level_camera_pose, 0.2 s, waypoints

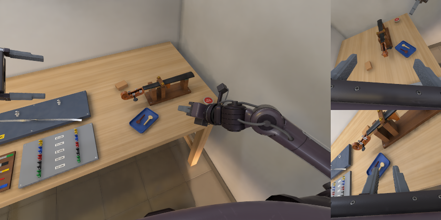R 74 488 384, -58 57 58, 78 59 21, 26. L -370 312 367, 78 47 40, 20 43 -88, 110. Camera 633, 0 79 61, 100 0 0
R518622346442557558578559521026 L408578342578547540520543412110

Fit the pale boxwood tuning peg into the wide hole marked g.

R511623350444564553580559513026
